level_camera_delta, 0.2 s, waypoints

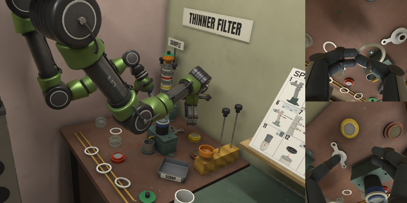R 192 582 1089, -1 100 0, 10 0 -100, 61, tips 0 -40 138, 12 38 139, -12 38 139. L -19 568 1166, -4 100 2, 97 4 -25, 0, tips 0 7 129, 12 -6 131, -12 -6 130. Base. Camera 695, 2 42 91, 100 -5 0

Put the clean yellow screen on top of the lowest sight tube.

R535545520500512499501t500500501i500500500m500500500 L523452460499505498500t500496497i500504497m500503498
